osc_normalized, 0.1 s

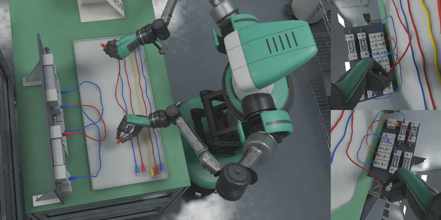R 596 -211 179, 68 -52 -52, 62 79 2, 0, tips 14 37 124, 16 58 126, 7 45 63, -10 43 56, -22 42 51. L 595 124 87, 65 54 -54, -68 73 -8, 0, tips 14 -37 124, 16 -58 126, 7 -45 65, -10 -42 58, -22 -41 52. Base. Camera 720 570 1592, -19 -33 -93, -97 20 13

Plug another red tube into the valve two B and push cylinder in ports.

[0.023, 0.058, 0.077, -0.001, -0.001, 0.105, 1.00, 0.000, 0.000, 0.000, 0.000, 0.000, 0.000, 0.000, 0.000, 0.000, 0.000, 0.000, 0.000, 0.000, 0.000, 0.000, 0.016, -0.073, 0.010, -0.004, -0.005, -0.103, 1.00, 0.006, -0.006, 0.000, 0.000, 0.000, 0.000, 0.000, 0.001, -0.011, 0.000, 0.000, 0.000, -0.002, -0.003, -0.006, 0.000, 0.000, 0.000]
